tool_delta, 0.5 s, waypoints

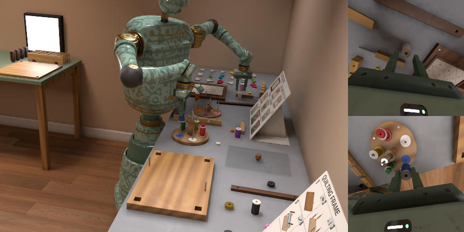R 77 638 1613, -1 100 -1, -29 -1 -96, 27. L 469 702 2241, -1 100 0, -100 -1 -3, 39. Base. Camera 778, 2 38 93, 100 -6 0

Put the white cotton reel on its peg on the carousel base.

R498500528501500500495 L500500532500500500483 B500500500
